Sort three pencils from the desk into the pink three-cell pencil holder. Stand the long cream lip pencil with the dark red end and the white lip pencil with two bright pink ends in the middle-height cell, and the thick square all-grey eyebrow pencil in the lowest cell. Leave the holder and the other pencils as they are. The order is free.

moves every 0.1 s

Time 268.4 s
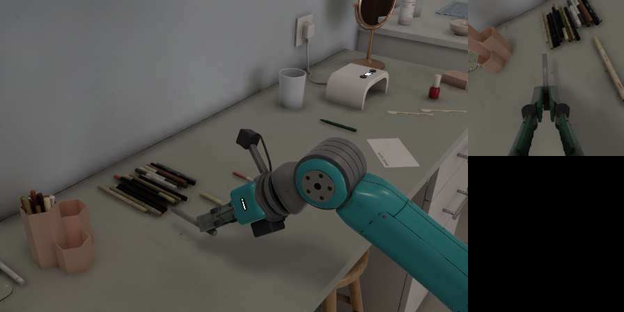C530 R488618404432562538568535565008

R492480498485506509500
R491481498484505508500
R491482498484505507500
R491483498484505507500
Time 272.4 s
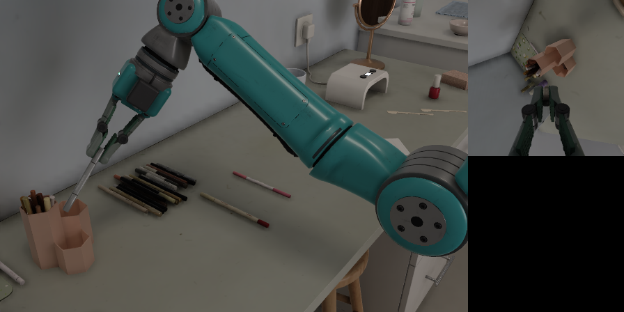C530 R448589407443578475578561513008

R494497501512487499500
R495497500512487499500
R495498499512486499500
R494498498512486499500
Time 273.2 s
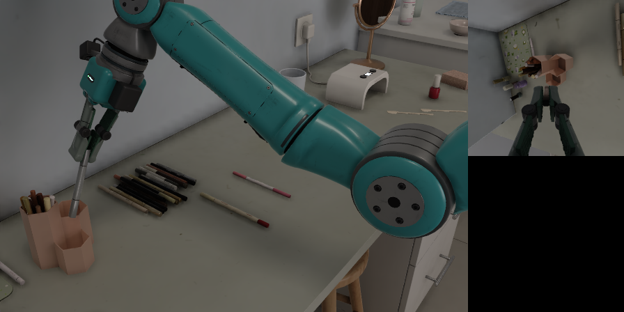C530 R443589406455588485564544564008

R496501495512486499500
R496500494512486499500
R496500493512487499500
R497501493512487499500
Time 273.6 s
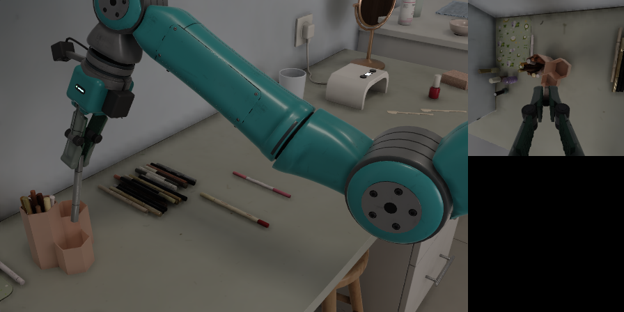C530 R441589404459591492548529583008

R497502493512486499500
R497503491512486499500
R498503491512487498500
R499503490512487498500
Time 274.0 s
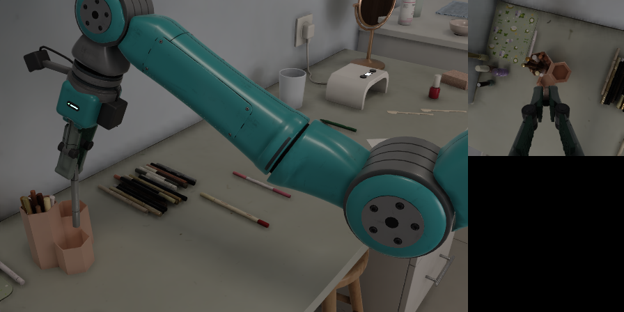C530 R439591400462592501530511595008

R499502491511487499500
R500501494507492500500
hold
hold
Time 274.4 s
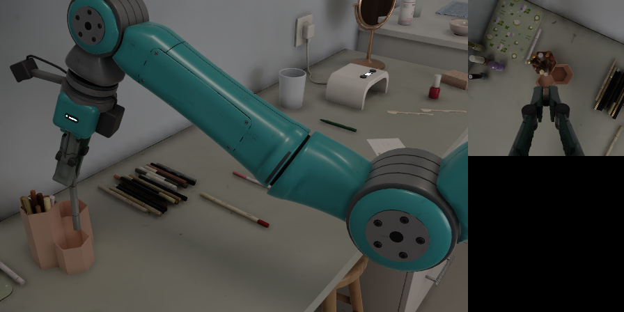C530 R439592398462592505520503598008

hold
R502512500
R502526501
R503529501
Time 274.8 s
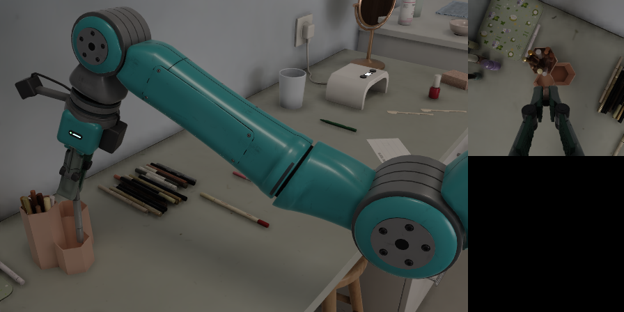C530 R439600398462592505520503598008

R503523500
R502517500
R502512500
R502505500
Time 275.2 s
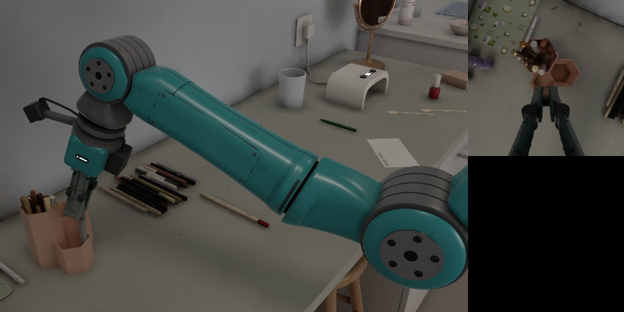C530 R440608398462592505520503598008

hold
hold
R501498499500500500514
hold
hold
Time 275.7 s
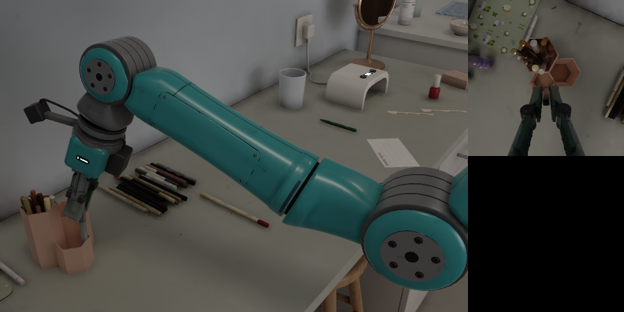C530 R440608398462592505520503598017

hold
hold
hold
hold
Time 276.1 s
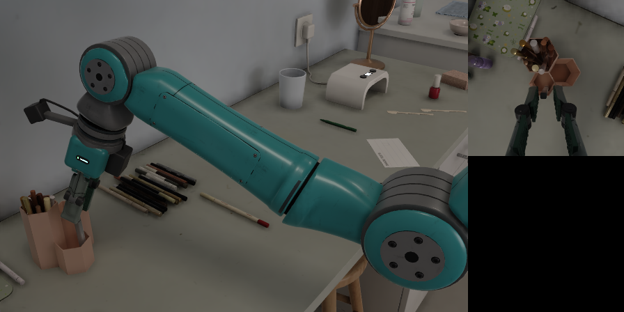C530 R440608398462592505520503598022

hold
R509483500501503505500
R519468501502507510500
R530468505503510513500
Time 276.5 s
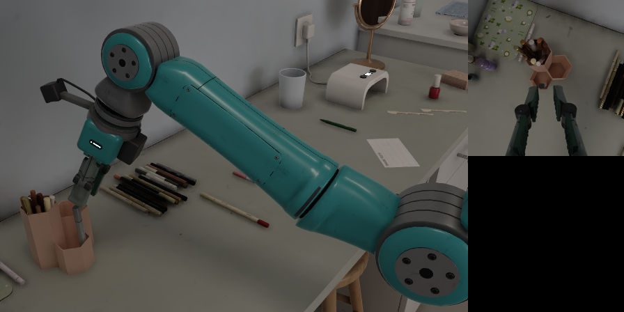C530 R445599399453588510527503596022

R539475511504511513500
R545486518505510511500
R547497522505509510507
R548507525504507508500
